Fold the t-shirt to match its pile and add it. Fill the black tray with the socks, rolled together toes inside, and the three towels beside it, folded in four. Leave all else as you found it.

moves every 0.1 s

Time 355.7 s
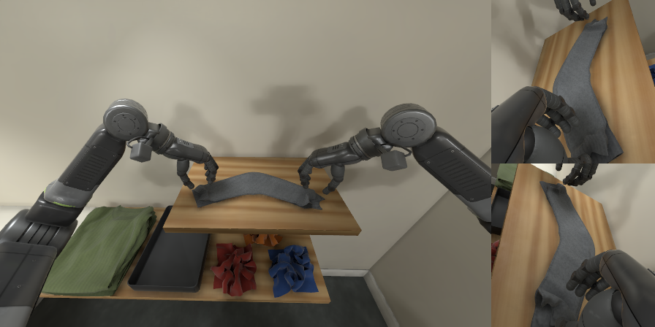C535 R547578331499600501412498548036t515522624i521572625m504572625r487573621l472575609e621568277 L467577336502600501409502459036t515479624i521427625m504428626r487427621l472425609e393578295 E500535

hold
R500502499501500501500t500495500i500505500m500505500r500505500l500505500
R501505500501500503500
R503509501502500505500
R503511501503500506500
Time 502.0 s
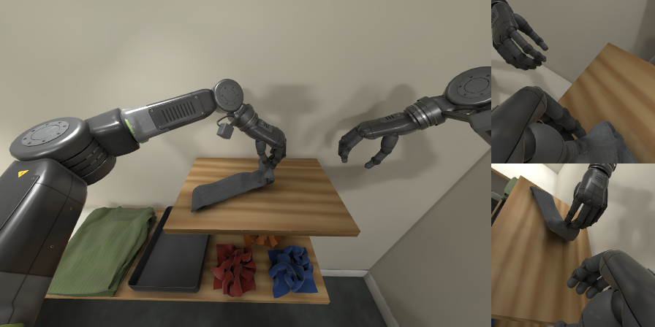C535 R574563340488599505407487535044t515517625i521577625m504576626r488577622l472579609e626555269 L518571348511599513402508518000t516462626i522446627m503447626r487453621l473451609e423537310 E500535

L518514504494506500500
L518514503493506500500
L517514503494506501500
L515512502494505501500
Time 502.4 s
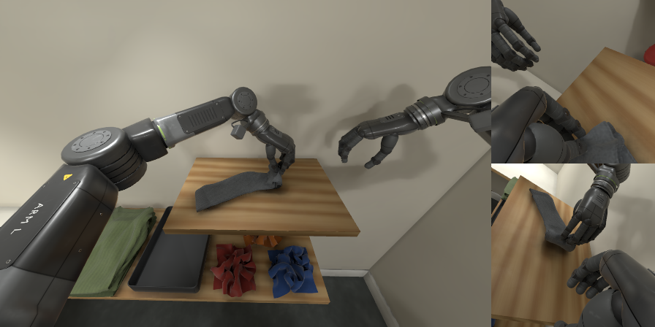C535 R574563340488599505407487535044t515517625i521577625m504576626r488577622l472579609e626555269 L525577349511599504403509524000t516462626i522446627m503447626r487453621l473451609e434543313 E500535

L513510502495504500500
L509508501496503500500
L506506500498502500500
hold
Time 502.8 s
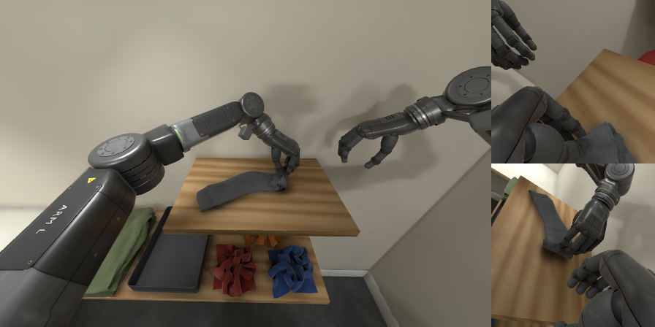C535 R574563340488599505407487535044t515517625i521577625m504576626r488577622l472579609e626555269 L529581350510599497405511528000t516462626i522446627m503447626r487453621l473451609e442546313 E500535

L500500499
L499498499500500500500
hold
hold
